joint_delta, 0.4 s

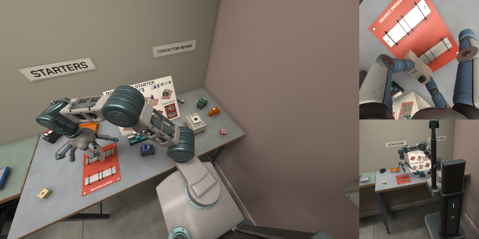R joints -11 -51 32 80 -1 69 55, 434 424 113, -1 0 -100, 99 13 -1, 38, tips 0 -27 156, 106 0 152, 0 30 157, -106 0 152. Torso joints 591. Base. Camera 10 133 697, 58 -25 -78, -40 -92 0

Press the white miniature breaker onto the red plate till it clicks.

R450556571427508498553485t500525487i495500502m500462476r505500502
